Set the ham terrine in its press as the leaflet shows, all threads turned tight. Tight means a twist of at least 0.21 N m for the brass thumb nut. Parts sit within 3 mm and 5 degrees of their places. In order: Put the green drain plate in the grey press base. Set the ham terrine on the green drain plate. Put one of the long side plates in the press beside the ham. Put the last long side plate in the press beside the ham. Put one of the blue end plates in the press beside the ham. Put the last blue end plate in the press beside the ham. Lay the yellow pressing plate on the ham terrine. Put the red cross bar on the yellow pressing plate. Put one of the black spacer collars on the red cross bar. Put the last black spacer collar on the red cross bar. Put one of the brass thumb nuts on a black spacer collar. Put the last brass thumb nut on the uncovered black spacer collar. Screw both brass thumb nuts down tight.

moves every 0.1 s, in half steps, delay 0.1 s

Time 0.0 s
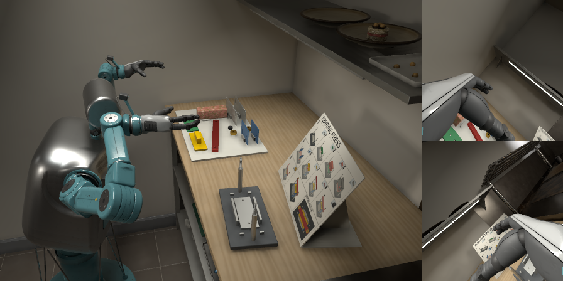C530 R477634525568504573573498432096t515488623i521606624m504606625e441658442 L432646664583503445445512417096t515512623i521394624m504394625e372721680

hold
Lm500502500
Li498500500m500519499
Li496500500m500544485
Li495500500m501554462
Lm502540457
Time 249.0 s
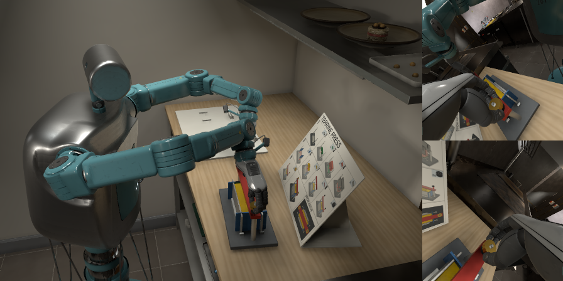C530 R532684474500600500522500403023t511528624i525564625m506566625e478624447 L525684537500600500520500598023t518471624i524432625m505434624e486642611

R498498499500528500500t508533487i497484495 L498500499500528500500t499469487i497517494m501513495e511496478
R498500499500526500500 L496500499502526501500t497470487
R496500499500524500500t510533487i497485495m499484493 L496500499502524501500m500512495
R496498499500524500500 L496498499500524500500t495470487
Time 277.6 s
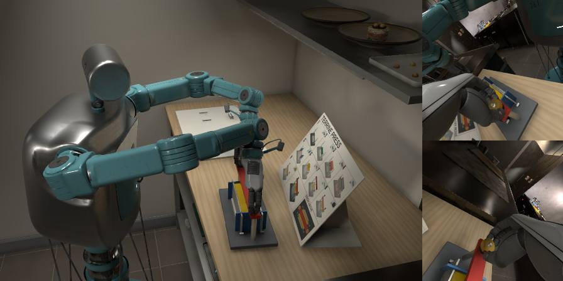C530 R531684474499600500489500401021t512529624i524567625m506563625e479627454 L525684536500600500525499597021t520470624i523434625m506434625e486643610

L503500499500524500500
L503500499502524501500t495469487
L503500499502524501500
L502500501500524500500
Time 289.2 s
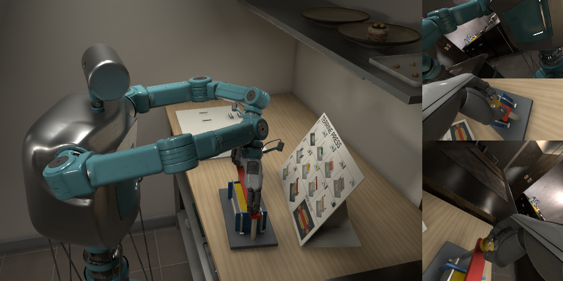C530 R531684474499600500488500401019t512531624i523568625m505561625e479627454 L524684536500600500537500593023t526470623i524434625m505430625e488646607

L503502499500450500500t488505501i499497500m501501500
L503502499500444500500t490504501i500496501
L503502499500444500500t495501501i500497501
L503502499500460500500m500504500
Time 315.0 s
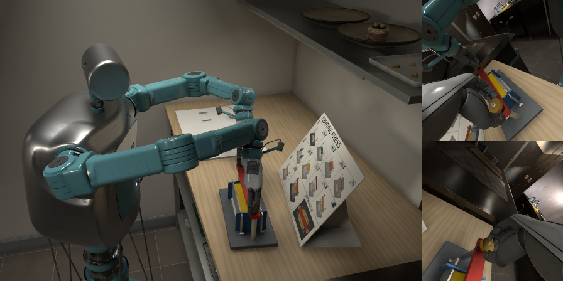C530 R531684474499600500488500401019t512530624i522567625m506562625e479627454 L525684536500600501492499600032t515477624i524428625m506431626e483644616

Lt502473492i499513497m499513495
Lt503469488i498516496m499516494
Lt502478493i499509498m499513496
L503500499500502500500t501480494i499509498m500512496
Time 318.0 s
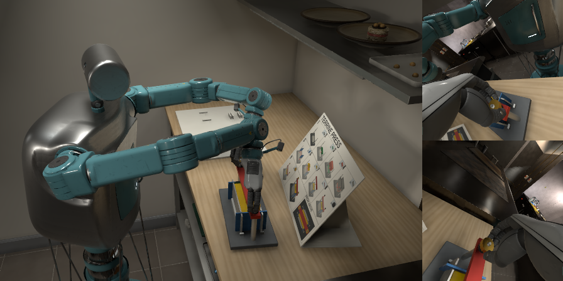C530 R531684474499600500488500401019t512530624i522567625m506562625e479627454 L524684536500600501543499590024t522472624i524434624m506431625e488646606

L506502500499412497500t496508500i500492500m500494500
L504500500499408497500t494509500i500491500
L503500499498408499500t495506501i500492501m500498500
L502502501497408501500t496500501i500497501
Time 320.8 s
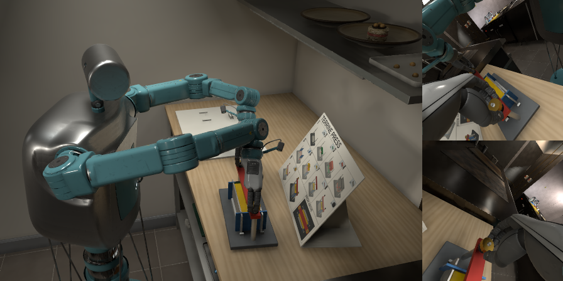C530 R531684474499600500488500401019t512530624i522567625m506562625e479627454 L524684537500600501496499600025t515472624i524433625m506431626e483645615

Lt505486496
Lt505486496
L504500500t505484495i499506498m499510496
Lt506474490i498512497m499515494
Lt507467486i498515496m499519492
L504500500500498500500
Li498516495m498519492
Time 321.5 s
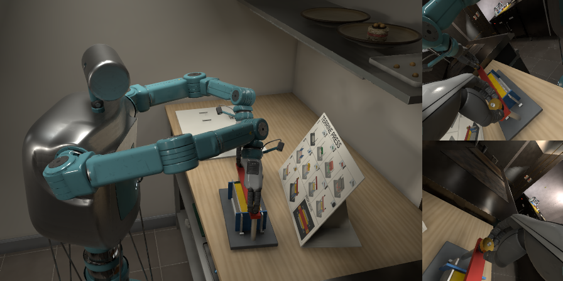C530 R531684474499600500488500401019t512530624i522567625m506562625e479627454 L524684537500600500493500600023t518470624i524434625m507432626e483645616

Lt506467486
L504500500500500500500
L503500499500512500500
L503502499500526500500
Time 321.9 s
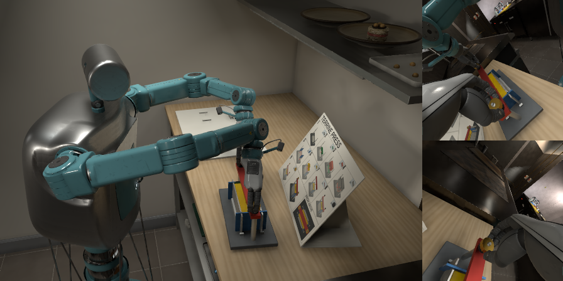C530 R531684474499600500488500401019t512530624i522567625m506562625e479627454 L525684537500600500497500600021t519470624i525434625m504434625e483646615

L503502499500534500500t505467485m501516493
L500500500502538501500
L500500500501536503500
L500502500501532503500t500468486i496518494m501515494
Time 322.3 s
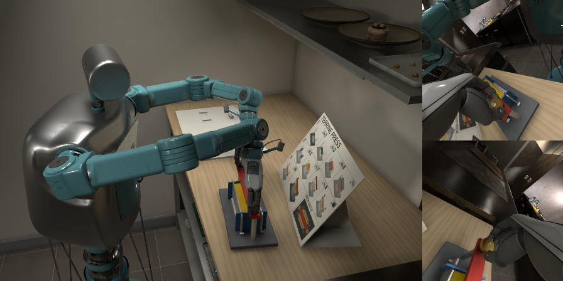C530 R531684474499600500488500401019t511530624i522567625m506562625e479627454 L525684536500600500522500598020t524469624i525433625m504435625e486647610

L500500500500528500500e510494480
L500500500500524500500
L500500500502524501500t497470487
L500500500502524501500
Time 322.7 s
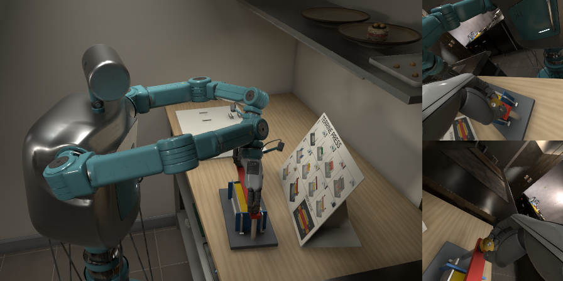C530 R531684474499600500488500401019t511530624i522567625m506562625e479627454 L525684536500600500540500592019t526468623i522433625m504435625e488647605

L499500502502522501500
Rt511530488m500495499 L499500502500520500500t494470487i499517494
L499500502500514500500
Lt492471487
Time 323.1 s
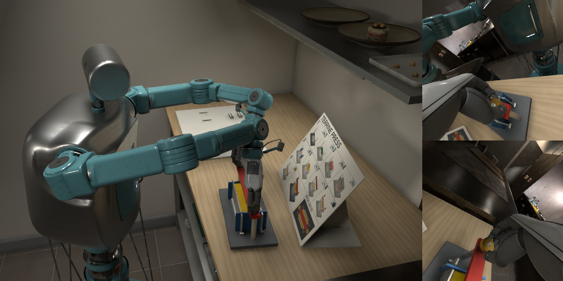C530 R531684474499600500488500401020t512530624i522567625m506562625e479627454 L525684536501600500552500586018t527468623i523434625m504435625e490647602

hold
hold
L502500501502498501500t496482494i499510497m501509497
L502500501502492501500t499497500i500502500m500502500
L501500503502488501500t500501500i500499500m500499500
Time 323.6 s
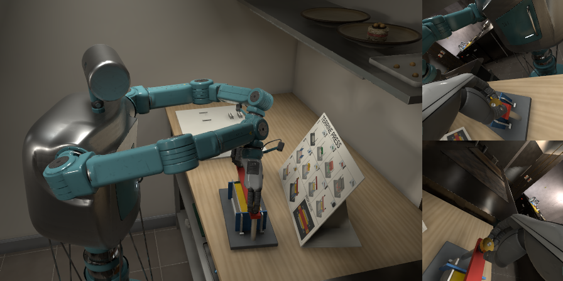C530 R531684474499600500488500401019t512530624i522567625m506562625e479627454 L525684536500600500550500587019t527469624i523434625m504435625e490647603

L501502503502484501500t500501500i500499500m500498500
L501502503500478500500t500501499i500498499m500498499
L502502501500470500500t500502500i500498500m500498500
L502502501500460500500t496508500i500493500m501494500
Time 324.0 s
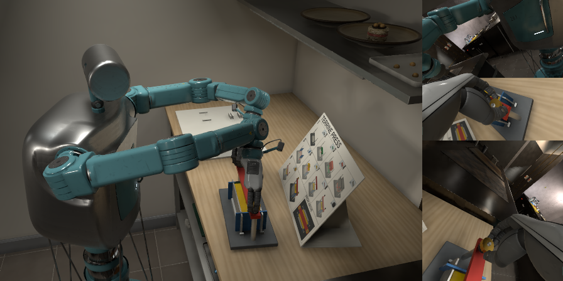C530 R531684474499600500488500401019t512530624i522567625m506562625e479627454 L525684537501600501535499594024t527471623i523431625m504432625e488647607

L502502501500450500500t488500501i501500501m503499500e480490539
L502502501500442500500t489497501i501503501m503500500
L503500499500444500500t493496500i500504500m501500500
L503502499497466501500t497500500i500506500m500499500
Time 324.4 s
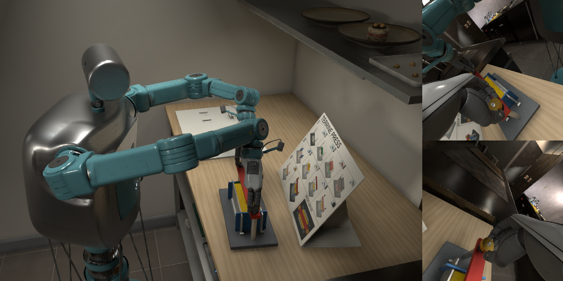C530 R531684474499600500488500401019t512530624i522567625m506562625e479627454 L524684537500600501497499600027t516472625i524431626m507429625e483645615

Lt500494498i499504499m500503499
Lt502480494i499509497m500510497
Lt503474491i498512496m500512496
hold
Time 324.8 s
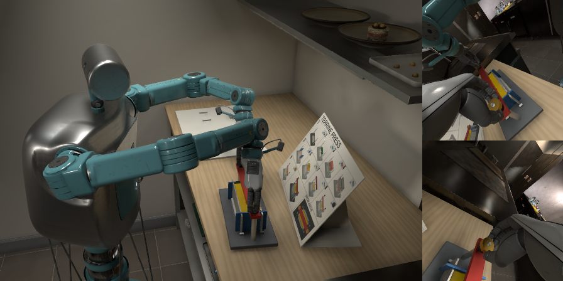C530 R531684474499600500488500401019t512530624i522567625m506562625e479627454 L524684537500600500492500600023t516470624i524433625m507431625e482645616

Lt503475491i498512497
L504500500502502501500t503474491m499511496
Lt503474490i498513496m499512496
Lt503474490
L503500499500502500500t503472489i498515496m500513496
L503500499498516499500t503471488m500513495
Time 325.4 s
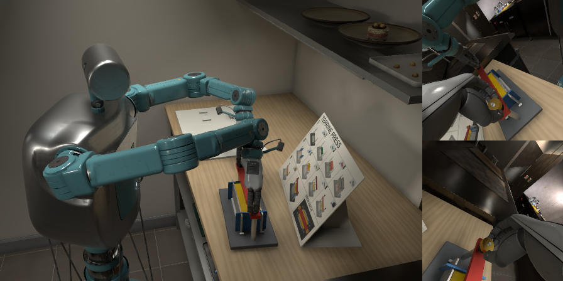C530 R531684474499600500488500401019t512530624i522567625m506562625e479627454 L524684537500600501493499600023t516470624i524433625m506431625e483645616

L503500499500530500500i498515495
L503502499500536500500t502470488i497516495m499514495
L503500499500536500500t501468486i497518494m499515494
L503500499500534500500
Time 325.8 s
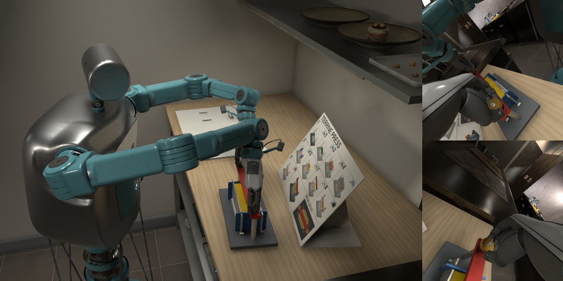C530 R531684474499600500488500401019t512530624i522567625m506562625e479627454 L525684537500600500514500599022t519469624i524433625m505432625e485647612

L503500497502530501500e516494472
L503500497502528501500t498469486
L503500499499526502500
L503500499499524502500t495469486m501513495
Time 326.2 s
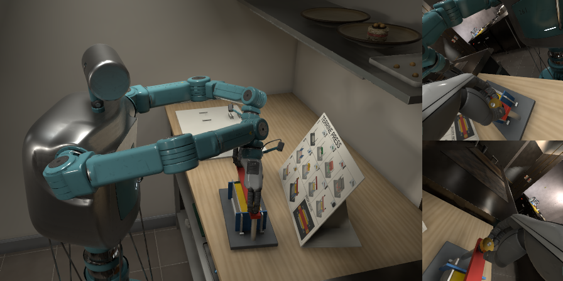C530 R531684474499600500488500401019t512530624i522567625m506562625e479627454 L525684537500600501535499594020t522469624i524434625m505433624e488647607

L503500499502524501500
L503500499502522501500t493470487
L503500499500520500500
Lt491470487
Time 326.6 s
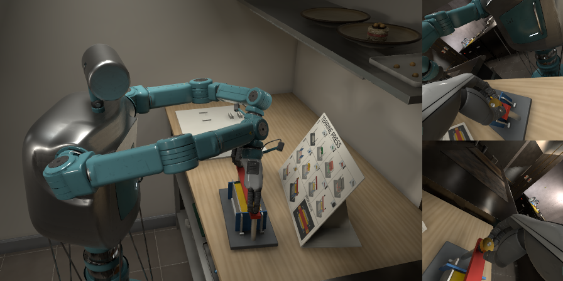C530 R531684474499600500488500401019t512530624i522567625m506562625e479627454 L525684537500600500549500587019t524468624i524434625m505433624e490647602

L503500499500506500500
L505500498t490470486i498514495
hold
Lt497479492i499509497m500511496
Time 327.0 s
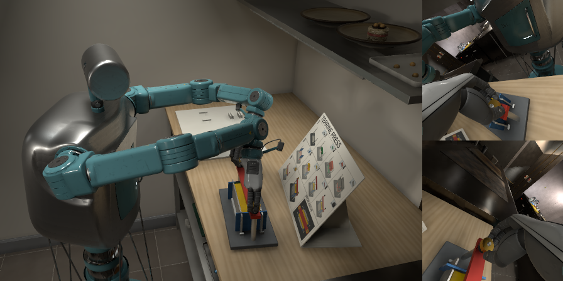C530 R531684474499600500488499401019t512530624i522567625m506562625e479627454 L524684537500600500553500585018t522467623i524437624m505432625e490647602

L509500495500496500500t497492498i499503499m500504499
L508500497500492500500t500501500i500499500m500499500
L508500497501486498500t499501500i500499500
L506502496501480498500t499501500i500498500m500498500
L505502498500476500500t499501500i499498500m500498500
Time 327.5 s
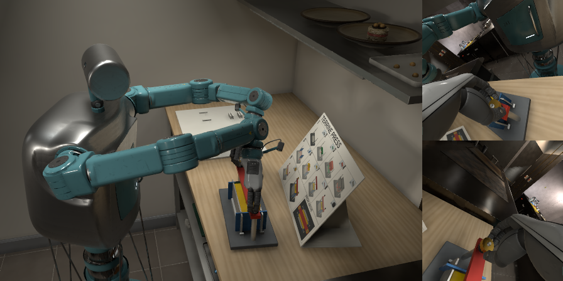C530 R531684474499600500488500401019t512530624i522567625m506562625e479627454 L524684537500600501547499588023t523470624i525434625m505430625e489647604

L504502500500470500500t498506500i499495500m500495500e490494524
L504502500500460500500t494509500i499493500m501495500
L504502500500448500500t492502500i500501500m501503500
L504502501500442500500t494501500m501504500
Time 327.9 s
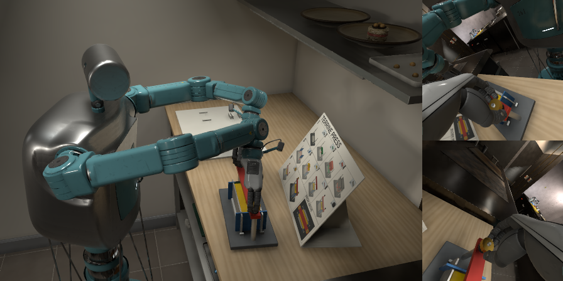C530 R531684474499600500488500401019t512530624i522567625m506562625e479627454 L525684536500600501523499597035t519477624i523428625m506425625e486646611

L502500501500446500500i500503500m500504500
L503500499497466501500i500498500m500504500e487488521
Lm500504500
L504502501500498500500t500495499i500502500m500502499
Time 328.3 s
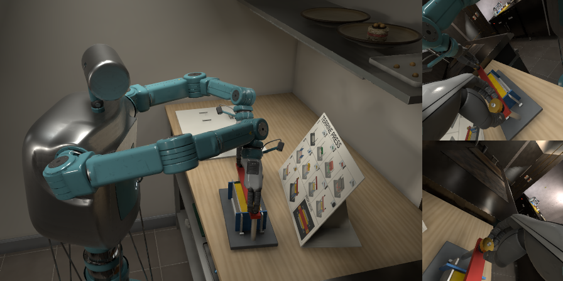C530 R531684474499600500488500401019t512530624i522567625m506562625e479627454 L525684536500600500492500600031t515477624i524430625m506431625e483644616

Lt501482495i499509498m500507497
L502502501500502500500t503471490i498515496m500513495
Lt503473490i498514496m499514495
Lt502482495i499510498m500510497
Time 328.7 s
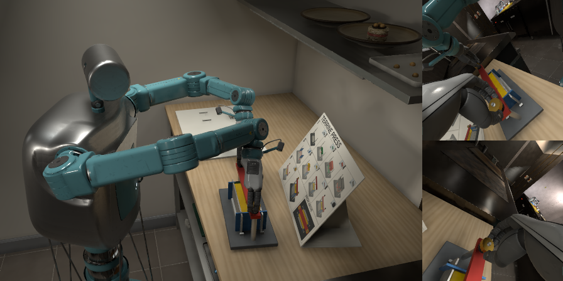C530 R531684474499600500488500401019t512530624i522567625m506562625e479627454 L525684537500600500492500600023t516471623i524433625m506432624e482645616

Rm500494497 Lt502480493i499511497m500510496
Lt502480493
L503502499502504501500t502478493m500511496
L503502499500516500500t502475491i498513496m500513495
L503502499500530500500t502472489i498515496m499514495
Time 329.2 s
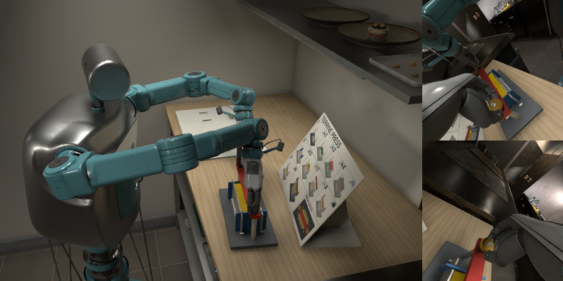C530 R531684474499600500488500401019t512530624i522567625m506562625e479627454 L525684537500600501497500600023t516471623i524433625m506432624e483645615

L500502500499536502500
L500502500499538502500
L502502501502536501500
L503502499502530501500
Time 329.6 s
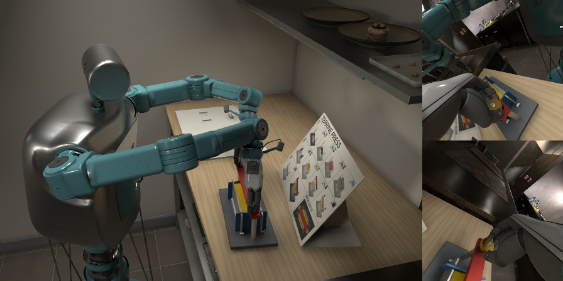C530 R531684474499600500488500401019t512530624i522567625m506562625e479627454 L525684537500600500523500597021t519470623i525434625m504433625e486646610

L503502499500526500500t497473489m501514494
L503502499500526500500
L503502499500526500500
L503502499500524500500t494473489
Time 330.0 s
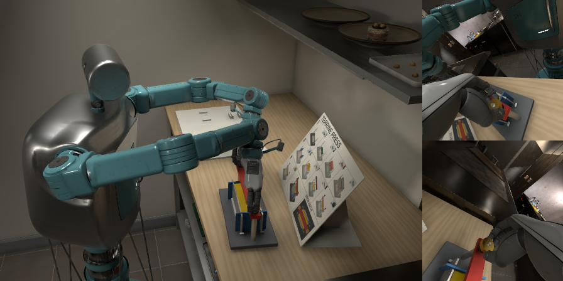C530 R531684474499600500488500401019t512530624i522567625m506562625e479627454 L525684537500600500541500591021t522470623i524434625m504434624e488647606

L503502499502522501500
L503502499502520501500t491473489m501513495
L503500499500514500500
hold
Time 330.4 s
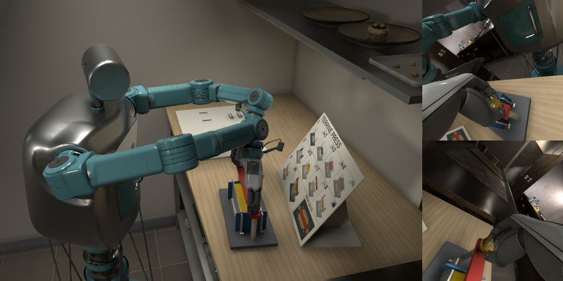C530 R531684474499600500488500401019t512530624i522567625m506562625e479627454 L524684537500600501552500585020t522469623i524436625m505433624e490647602

Lt490474489i498511496m501514494
hold
Lt496481493i498507497m501511495
L508502497500496500500t497493498i500502499m500504499e499492502
L508502497500492500500t500501500i500499500m499500500
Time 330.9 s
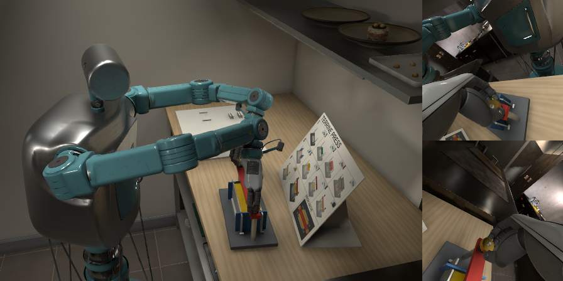C530 R531684474499600500488500401019t512530624i522567625m506562625e479627454 L524684537500600500552500585020t521469623i524436624m506432624e490647602

L508500497500486500500m499499500
L507502499500480500500t499501500i500498500m500498500
L507502499500476500500t499501500i500498500m500498500
L504502500500470500500t498506500i500495500m500494500
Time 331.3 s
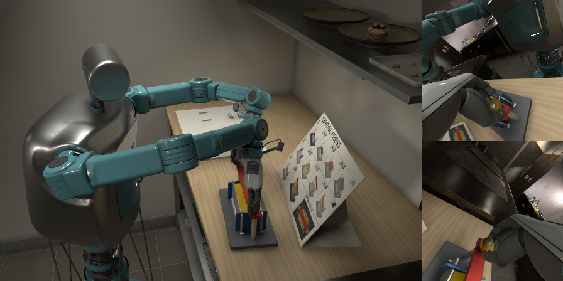C530 R531684474499600500488500401019t512530624i522567625m506562625e479627454 L524684537500600501541500591026t522472623i525433624m505430625e488646605

L504502500500460500500t495508500i499494500m501495500
L503502499500450500500t493504501i499500501m501502500
L503500499500442500500t495502501e477488542
L502500501498444499500
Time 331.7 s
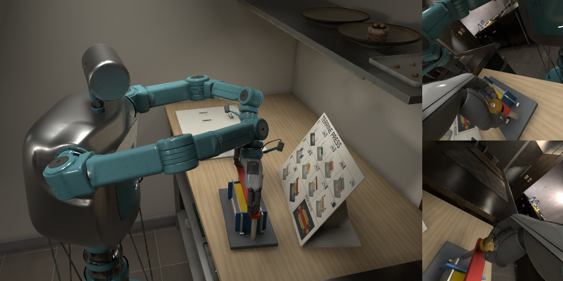C530 R531684474499600500488500401019t512530624i522567625m506562625e479627454 L525684536500600501507499600034t516478624i524431625m506429625e484645613

L502502501498466499500i500505500m500504500
Li500501500m500504500
L504502500t500493499i500503499m500502499
Rt510530488m500495499 Lt502479495i499509497m500507497
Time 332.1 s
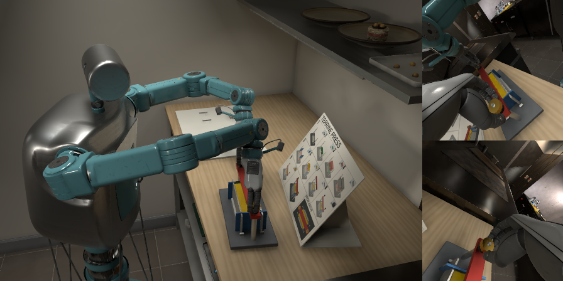C530 R531684474499600500488500401019t512530624i522567625m506561625e479627454 L525684536500600500492500600030t515477624i524433625m506431625e482645616

Lt503469489i498515495m500513494
Lt503470488i498516495m500514494
L504500501500502500500i497517495m499516495
hold
Li497518494m500516494
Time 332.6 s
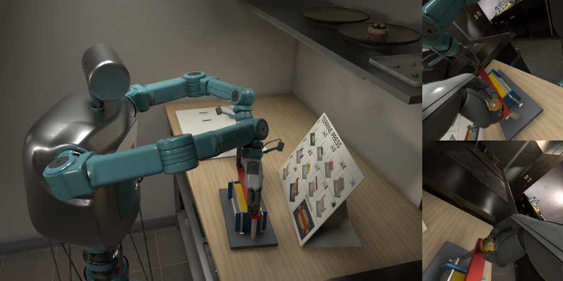C530 R531684474499600500488500401019t512530624i522567625m505562625e479627454 L525684537500600500493500600023t516471623i524433625m505432625e482645616

L504502500502504501500
L503502499502516501500
L502500501500528500500
L502500501500536500500
